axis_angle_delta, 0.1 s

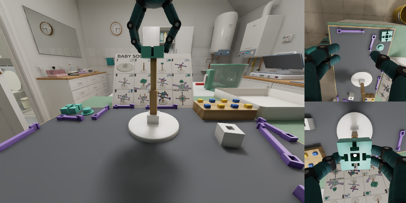R 503 -4 253, 1 1 -100, 14 99 1, 49, tips 0 -33 145, 12 33 146, -12 33 147. L 434 381 309, 0 0 -100, 100 0 0, 55, tips 0 37 145, 12 -36 147, -12 -36 147. Base. Head 0 20. Camera 201 0 210, 94 0 -34, 0 -100 0

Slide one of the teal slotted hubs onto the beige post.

right position: 0.0 0.0 -0.6; gripper: 3.5; thumb: 0.0 2.5 -0.8; index: 0.0 -2.1 -0.5; middle: 0.0 -2.1 -0.5
left position: 0.0 0.0 0.0; gripper: 5.6; thumb: 0.0 0.1 0.0; index: 0.0 0.0 0.0; middle: 0.0 0.0 0.0
base: 0.0 0.0 0.0
